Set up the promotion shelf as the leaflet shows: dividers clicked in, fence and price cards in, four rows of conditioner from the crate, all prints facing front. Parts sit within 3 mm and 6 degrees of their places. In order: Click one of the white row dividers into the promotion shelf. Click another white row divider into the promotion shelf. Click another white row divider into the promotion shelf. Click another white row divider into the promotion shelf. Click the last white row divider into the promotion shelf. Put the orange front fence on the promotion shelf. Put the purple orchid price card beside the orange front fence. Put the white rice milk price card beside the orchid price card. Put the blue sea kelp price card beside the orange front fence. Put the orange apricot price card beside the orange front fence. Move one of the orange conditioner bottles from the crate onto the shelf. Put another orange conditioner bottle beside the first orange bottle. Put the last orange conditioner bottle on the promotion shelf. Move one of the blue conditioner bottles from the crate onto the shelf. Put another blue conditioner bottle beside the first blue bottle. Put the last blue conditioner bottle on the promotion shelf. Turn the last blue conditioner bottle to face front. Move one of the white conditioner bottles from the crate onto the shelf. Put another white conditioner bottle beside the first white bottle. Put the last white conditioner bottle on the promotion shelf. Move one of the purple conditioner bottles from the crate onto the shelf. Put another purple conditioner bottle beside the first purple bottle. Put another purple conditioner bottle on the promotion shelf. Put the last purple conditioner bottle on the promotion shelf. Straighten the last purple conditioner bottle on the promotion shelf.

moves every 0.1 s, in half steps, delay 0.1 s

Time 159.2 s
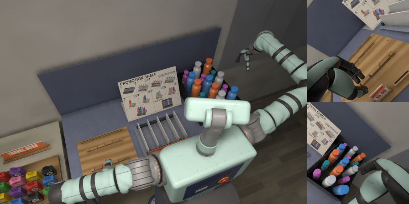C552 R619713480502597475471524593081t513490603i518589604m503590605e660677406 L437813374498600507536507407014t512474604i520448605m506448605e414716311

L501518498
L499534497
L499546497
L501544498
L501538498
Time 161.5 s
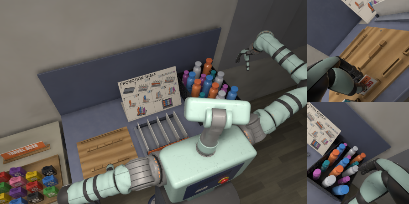C552 R619713480502597475471524593081t513490603i518589604m503590605e660677406 L437828373498600507536507407000t512469605i520456605m506456606e417728313

L502444501t501491497i499504499
L513446504
L529458509501500498500i499505498m500504498
L549474518502500494500
L571488527502500492500e507532525
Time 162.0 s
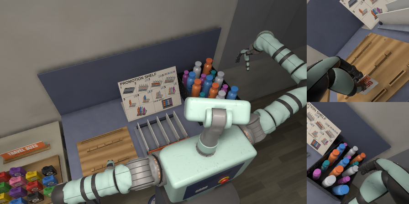C552 R619713480502597475471524593081t513490603i518589604m503590605e660677406 L441816375498600507536507407000t512467604i520456606m505455605e415720312

L586496534502500492500e512550533
L595498537502500492500e521562534
L599498538504500493500e526568536
L597498538505500491500e534570538
L600498536503500490500e540570538
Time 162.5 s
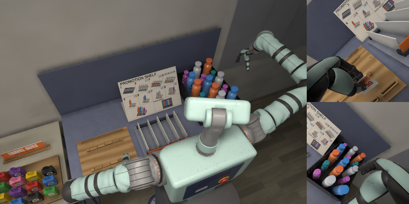C552 R619713480502597475471524593081t513490603i518589604m503590605e660677406 L465815385505599509537507407000t512467604i520456605m505455605e419734320

L598496536502500492500e548568539
L597498538504500493500e555566539
L593502536505500491500e559562538
L579510530504500493500e555552532
L560518522502500494500e546538526
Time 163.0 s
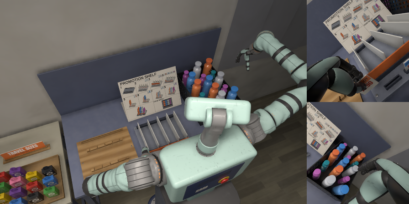C552 R619713480502597475471524593081t513490603i518589604m503590605e660677406 L492815396513598512538507408000t512467604i520456605m505455605e433753331

L538522512e532524517
L520522504501500496500
L506516500
L499506497
hold
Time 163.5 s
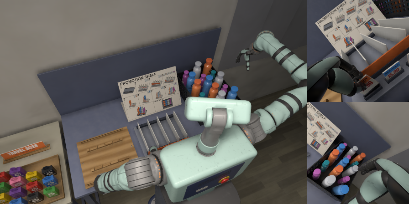C552 R619713480502597475471524593081t513490603i518589604m503590605e660677406 L502821400516598513538506408000t512467604i520456605m505455605e442760335

hold
hold
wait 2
L497498497
hold
hold
